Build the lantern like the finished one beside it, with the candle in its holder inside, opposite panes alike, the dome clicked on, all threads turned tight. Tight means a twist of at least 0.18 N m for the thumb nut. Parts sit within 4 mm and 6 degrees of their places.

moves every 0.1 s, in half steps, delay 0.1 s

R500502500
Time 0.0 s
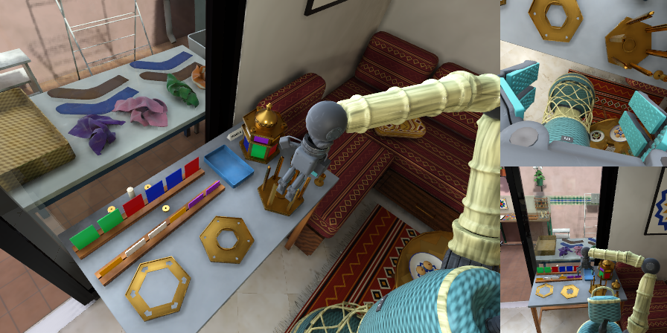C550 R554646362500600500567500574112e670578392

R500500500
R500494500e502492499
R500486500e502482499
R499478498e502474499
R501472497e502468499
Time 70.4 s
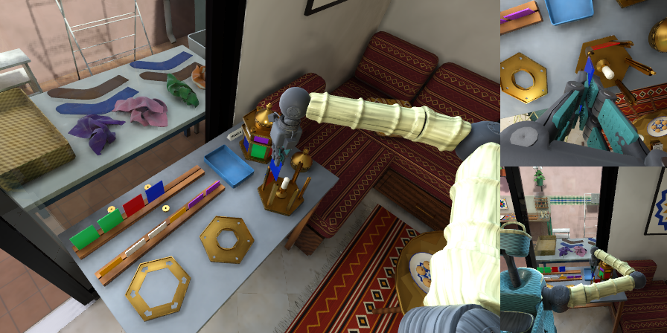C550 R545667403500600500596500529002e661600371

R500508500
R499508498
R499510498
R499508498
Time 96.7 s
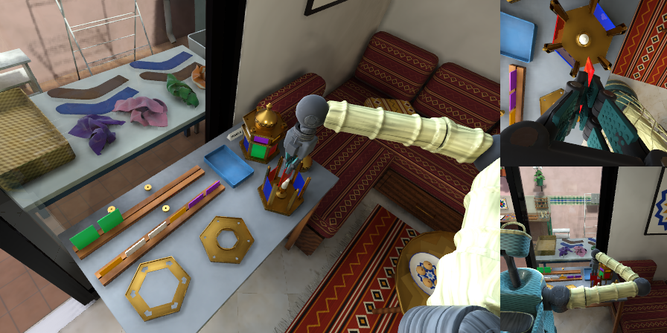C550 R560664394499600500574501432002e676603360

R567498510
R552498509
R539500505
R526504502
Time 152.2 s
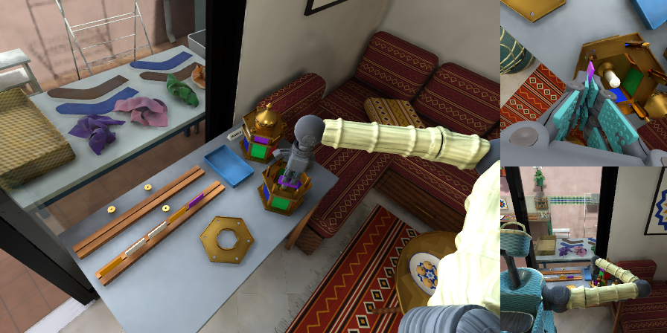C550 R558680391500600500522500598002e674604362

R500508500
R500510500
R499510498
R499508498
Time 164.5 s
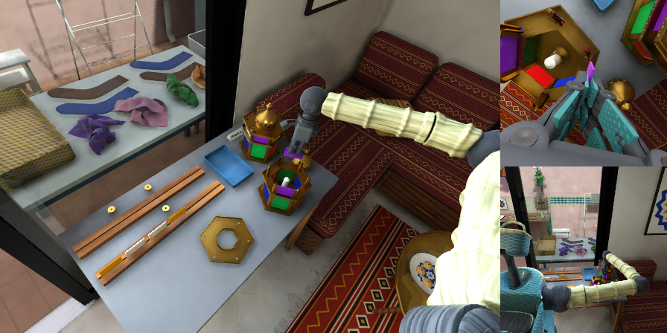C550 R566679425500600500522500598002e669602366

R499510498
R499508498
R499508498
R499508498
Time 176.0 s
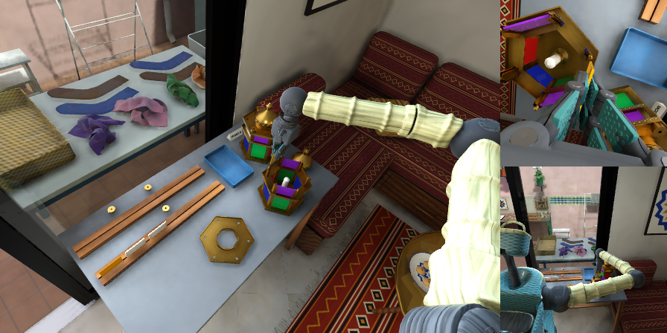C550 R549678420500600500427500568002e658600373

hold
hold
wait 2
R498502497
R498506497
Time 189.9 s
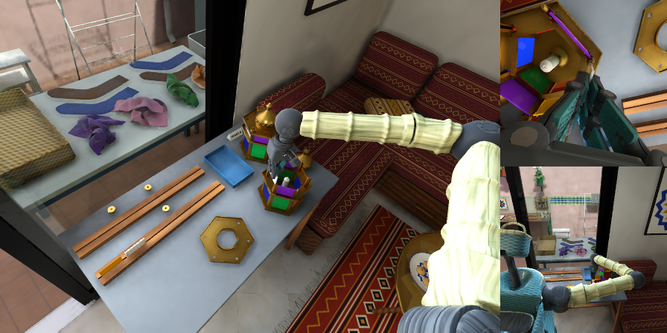C550 R546685403500600500405500470002e659601372

hold
R499500498
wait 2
R499516498
R499530498
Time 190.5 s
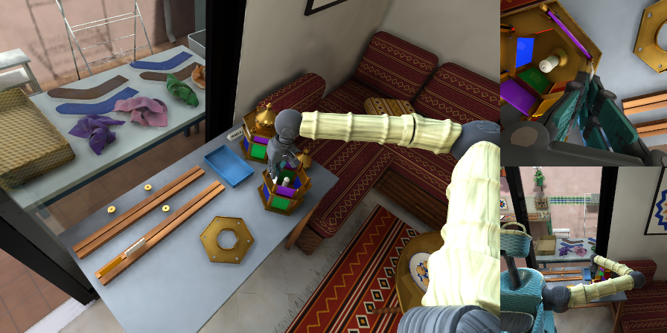C550 R546687403500600500405500470002e659601372

R500530500
R500524500
R499520498e497512502
R498516497
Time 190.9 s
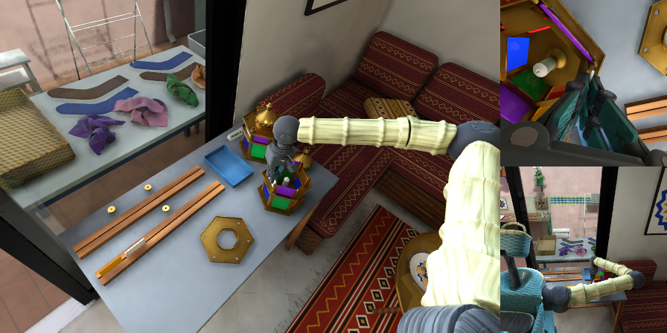C550 R546693403500600500405500470002e658603373

R499510498
hold
hold
hold
R499498498500500500514
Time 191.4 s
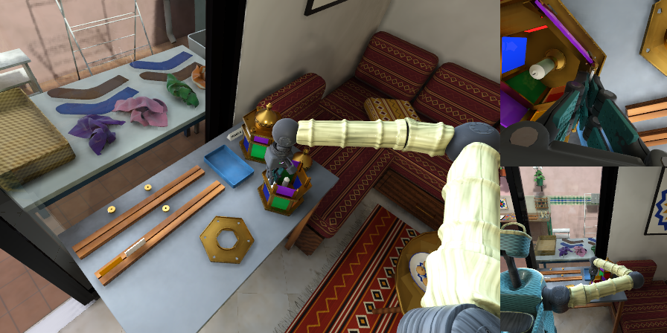C550 R546694403500600500405500470002e658603373

hold
hold
hold
hold
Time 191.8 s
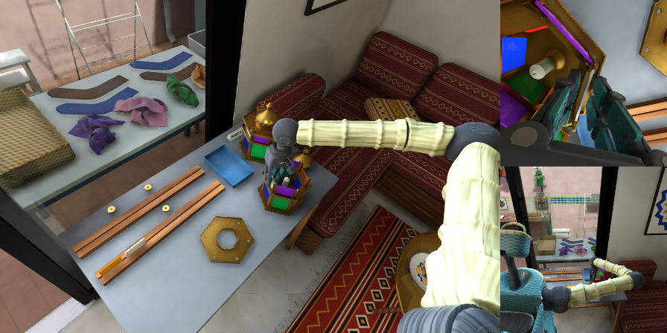C550 R546694403500600500405500470020e658603373

hold
R499478498
R499456498
R499440498
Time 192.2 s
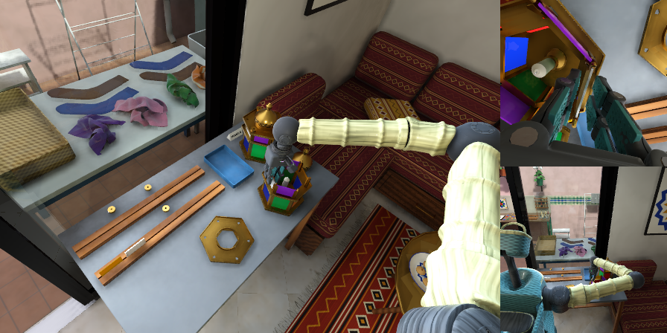C550 R546690403500600500405500470020e659602373

R495438496
R488446493500504500500
R479460487500506500500
R468474481500508500500
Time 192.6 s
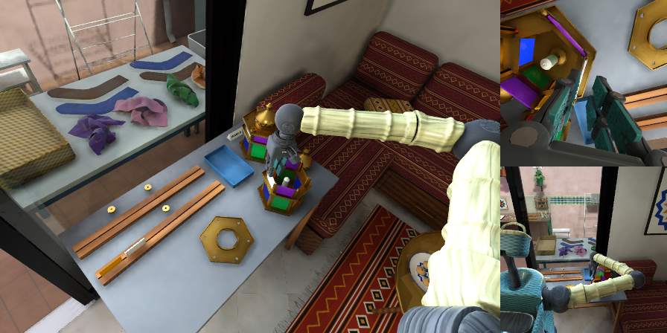C550 R543678401499600500404499472020e659599372

R456486474499510498500e463494520
R443496469499514498500e450496526
R433506461500518500503e444492528
R424514455500520500500e432496531
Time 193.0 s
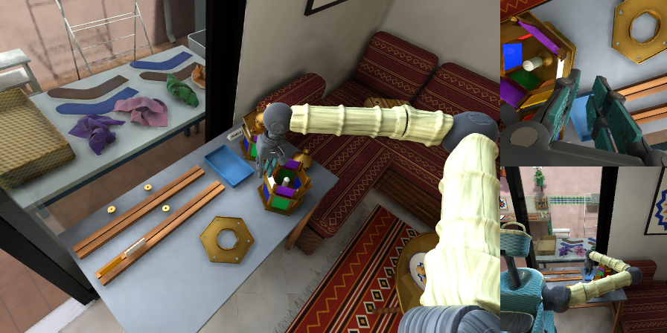C550 R531677395500600500402500483020e649597378

R416520450500522500500
R412524451500522500500
R412526451500522500500e412498530
R412528448501522502500e407506526
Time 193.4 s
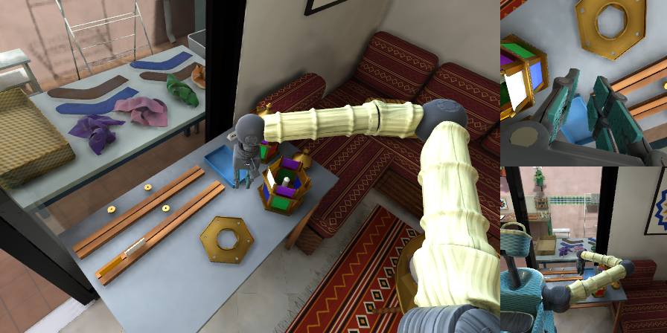C550 R515681385501600500400501497023e634596383

R412528448501522502500e405506523
R413526450500524500503e402506520
R413526450500524500500e402510515
R411526449501522502500e404512511
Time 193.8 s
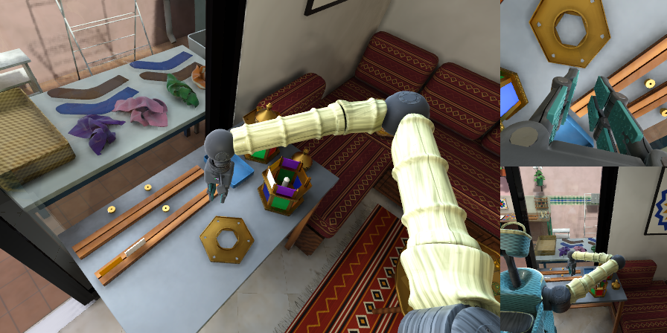C550 R495688374501600500401501516026e613597389

R412528448499522503500e401512506
R414526451499522503500e403512503
R414528451501522502500e405518499
R413528450501524502500e402518494
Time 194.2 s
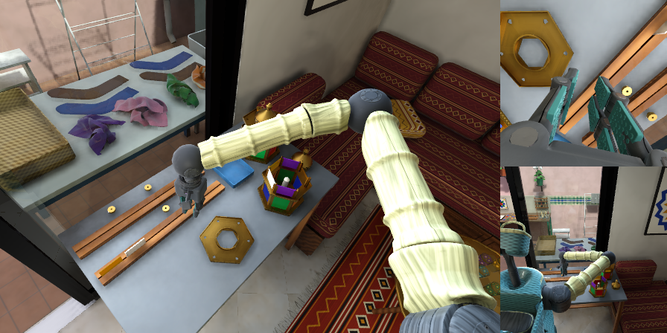C550 R473695361500600500406500534026e584601390

R415528449500524500503e404524490
R413524450500522500500e403520485
R414528451501522502500e404522483
R417526455501522502500e411520478
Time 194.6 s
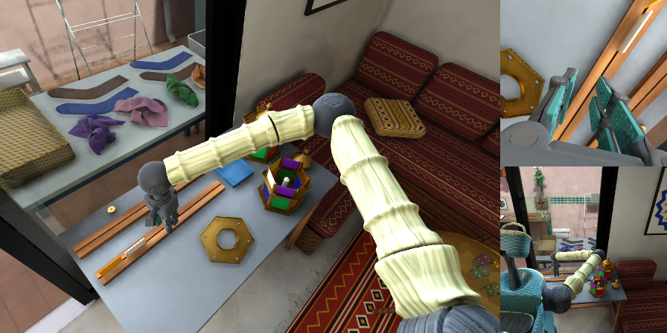C550 R454701350501600500414501551029e562606387

R422524456501520502500e419520477
R433522461501516502500e432518478
R446516469499514503500e446516481
R459514475499512503500e457516483
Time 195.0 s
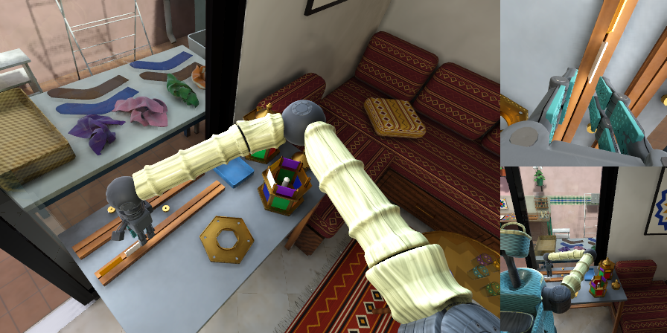C550 R440706342501600500421500561029e549609382

R469514482500508500500e469514487
R481518489500504500500
R490524492500502500500
R497512499501502502500
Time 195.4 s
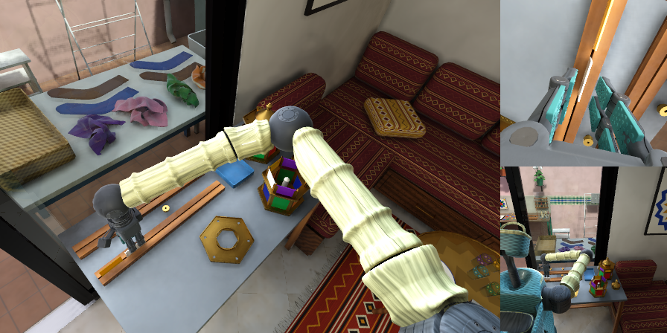C550 R434710339501600500424501565029e540613379

hold
hold
R499500498
hold
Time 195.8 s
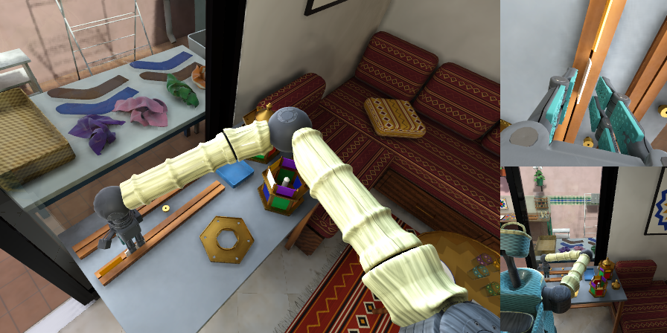C550 R434710339500600500425500566029e540613379

R500500500
R500506500
R500518500
R500530500e499518498
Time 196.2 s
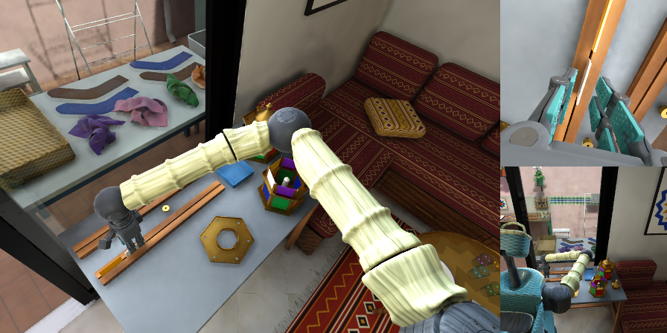C550 R434712339500600500425500566029e540614379

R500534500e495524496
R500532500e498524497
R499526498
R501520497
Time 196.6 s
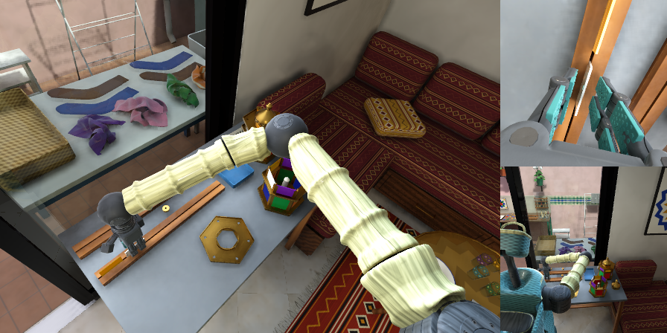C550 R434720339500600500425500566029e539619378

R500508500
hold
R500498500500500500471
hold
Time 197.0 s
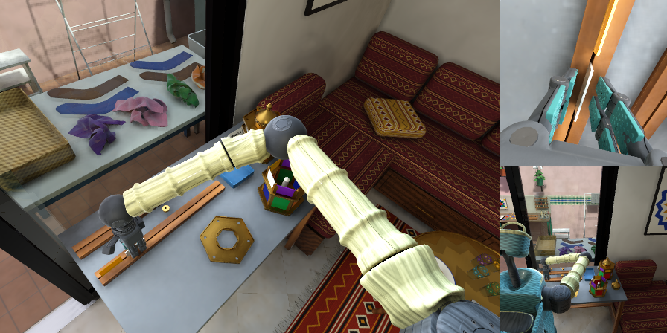C550 R434721339500600500425500566026e539619378

hold
hold
hold
hold
R500480500
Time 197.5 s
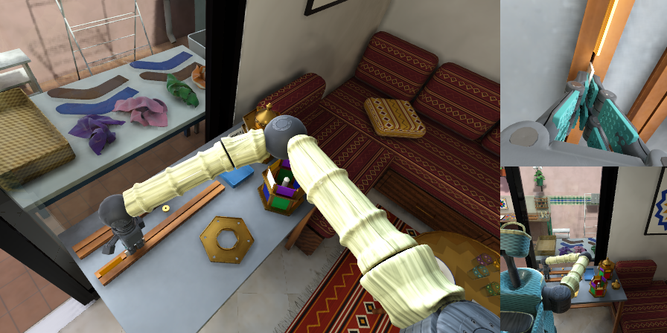C550 R434721339500600500425500566002e539619378

R502458499
R507446503500498500500e513472508
R516446506e522474512
R527450515500496500500e532472515
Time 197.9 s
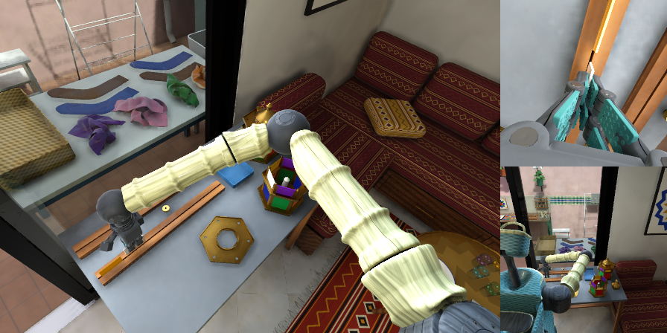C550 R435712339500600500424500565002e542613380

R538458520500492500500e540474517
R550470524499488498500e555476521
R559476528499488498500e561478522
R572478536499486498500e576484524
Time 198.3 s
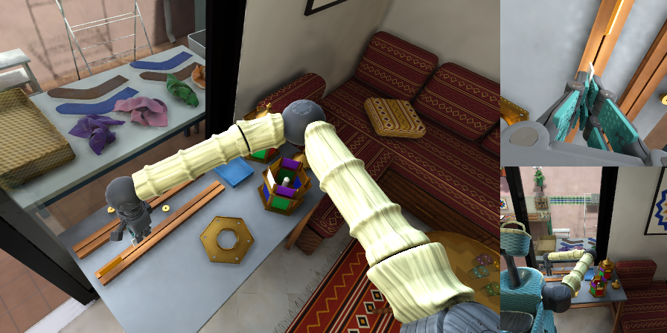C550 R443704343499600500420499561002e550608383

R582472544500484500500e590480524
R589472546500482500500
R591476545499482498500e595480516
R589474546499482498500e603486513
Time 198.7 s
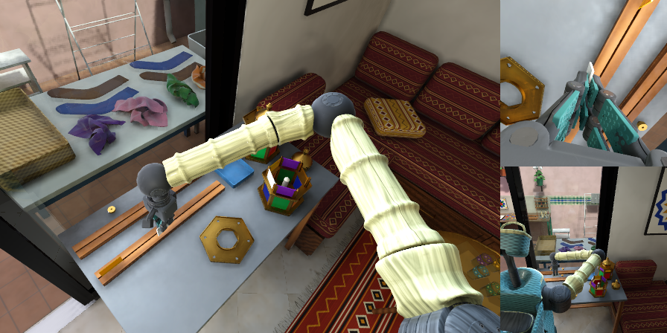C550 R461698352499600500414499551002e570603388

R589474546501480497500e599486508
R589472546502482499500e599480504
R589474544499482498500e605486499
R589472544499482498500e602488494
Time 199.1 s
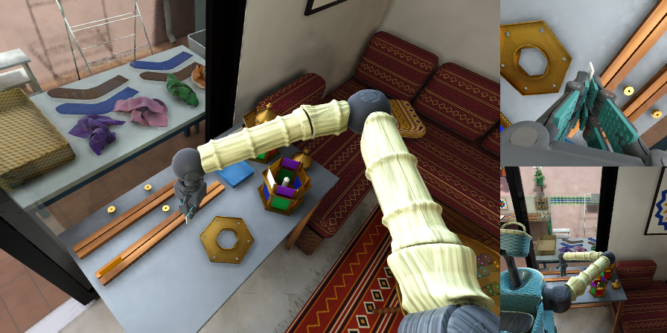C550 R483692364499600500407499536002e599599390

R591476545499482498500e601492490
R587472547500482500500e598488485
R589474544502482499500e598494480
R589472544502482499500e597496476
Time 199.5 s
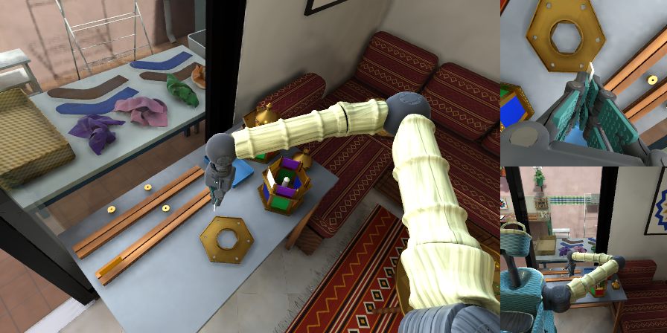C550 R503686374499600500403499522002e622597387

R589472546499482498500e595496472
R589476546499482498500e593502469
R591478545499480498500e590504466
R591482545502480499500e590508461
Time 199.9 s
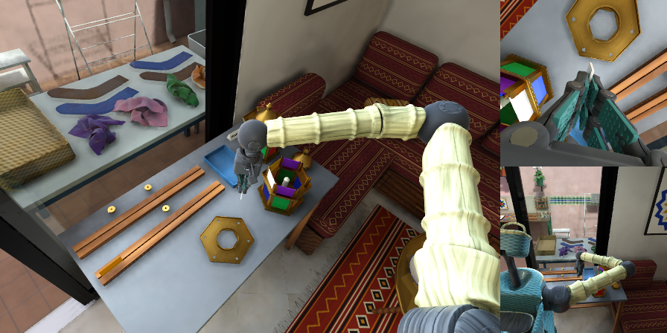C550 R523681385499600500400500508002e644598380

R591484545502482499500
R591488545501482497500
R590488548499482498500
R592492547500482500500
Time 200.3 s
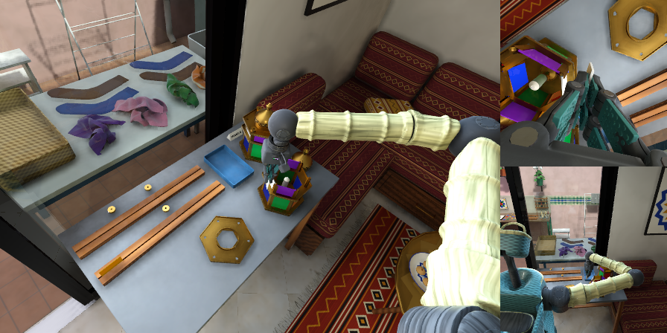C550 R544677395500600500400500493002e662600370

R591496545502482499500
R587498543502482499500
R578498541500484500500
R569498535500488500500
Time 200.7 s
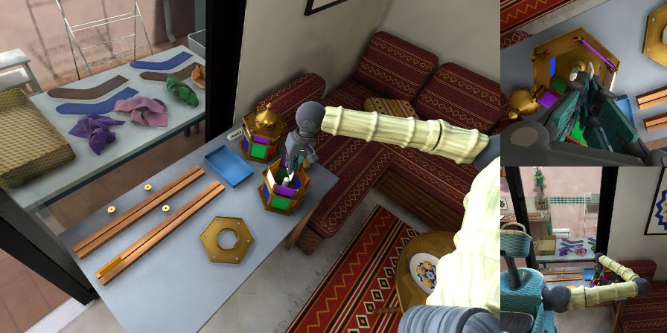C550 R564677406499600500402499480002e677604360

R558500529501488497500
R546500522501490497500
R533500517502494499500
R521504510502496499500
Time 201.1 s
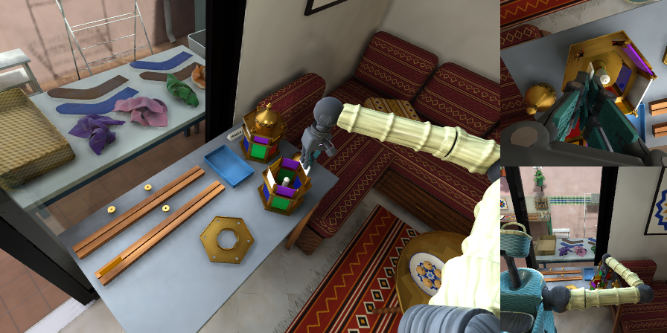C550 R576677412500600500404500472002e682606355

R512510504
hold
hold
R497498499
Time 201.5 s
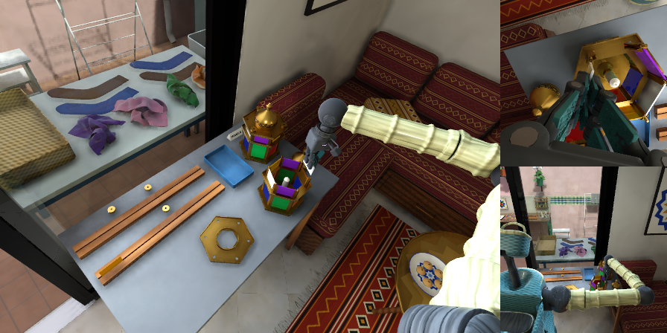C550 R579679413500600500404500471002e683606354

hold
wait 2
R500500500
R500504500
R499508498
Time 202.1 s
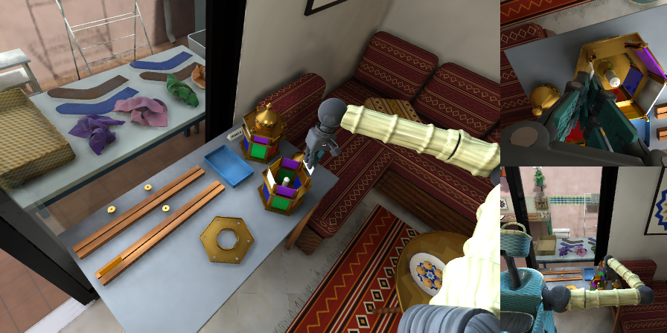C550 R579679413500600500404500471002e683606354

R499508498
R499508498
R499508498
R499508498
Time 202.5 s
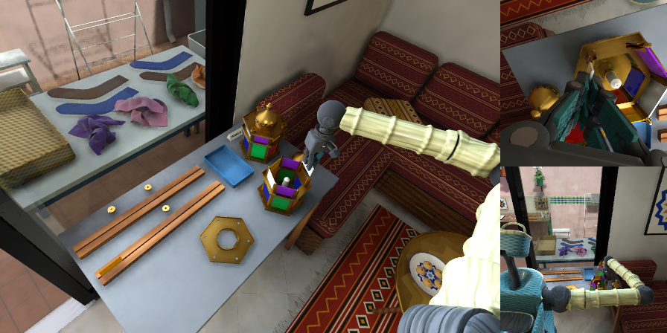C550 R579681413500600500404500471002e683606355

R499508498
R499508498
R499508498
R499508498
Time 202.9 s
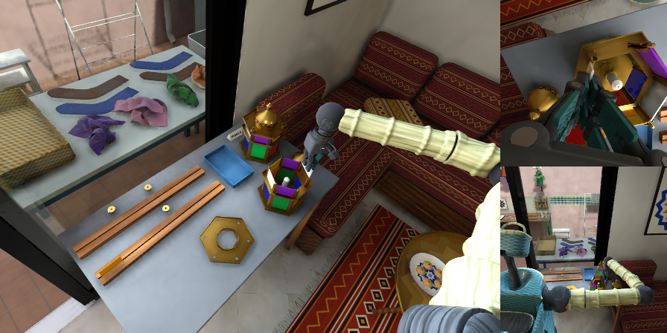C550 R579683413500600500404500471002e682606355

R499508498
R499506498
hold
hold
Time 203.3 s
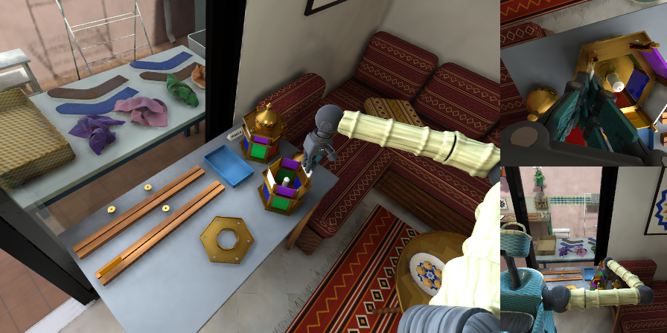C550 R579685413500600500404500471002e682606355

hold
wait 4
R499514498
R499530498
R499532498
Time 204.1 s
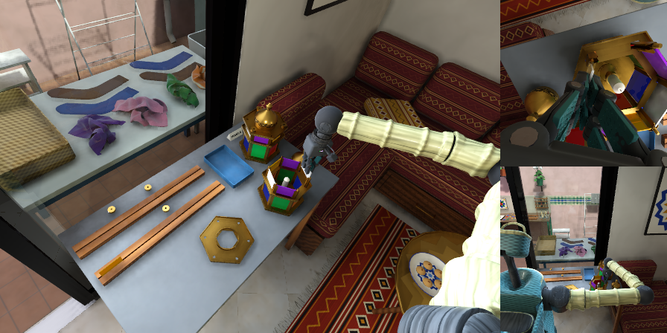C550 R579688413500600500404500471002e682607356

R499524498
R499520498
R499516498
R499508498
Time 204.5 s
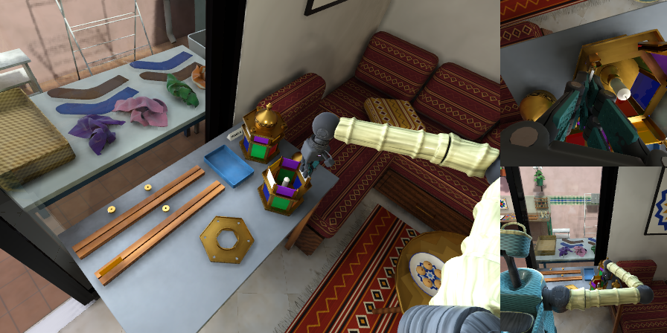C550 R579693413500600500404500471002e681607356

hold
hold
R499498498500500500514
hold
hold
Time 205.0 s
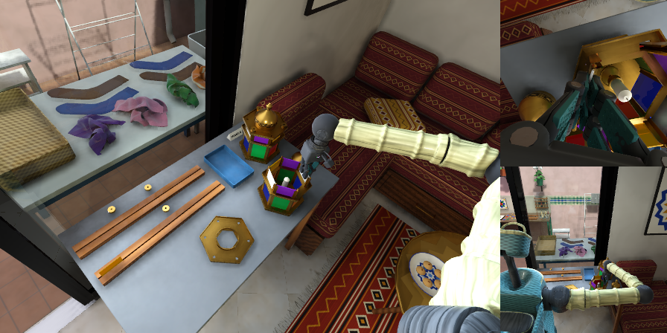C550 R579694413500600500404500470012e681607356

hold
hold
hold
hold
R499476498
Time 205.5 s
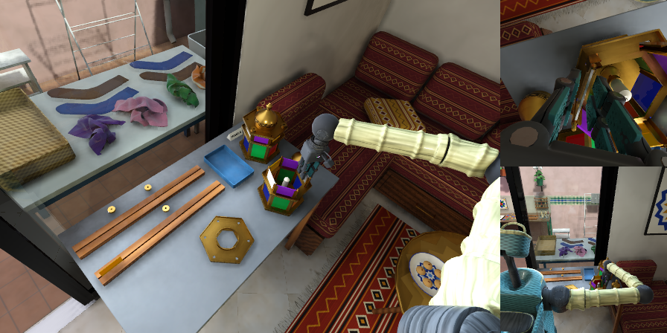C550 R579694413500600500404500471020e681607356

R499454498
R496438498
R494434494
R486442490500502500500
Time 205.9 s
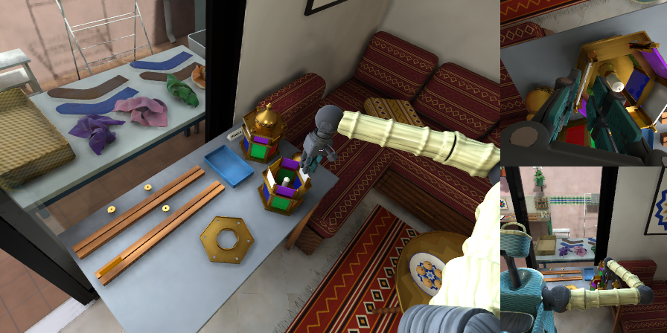C550 R578681413500600500404500470020e682606355

R475454488500506500500
R462470480499508498500
R452482472499508498500
R438492465500510500500
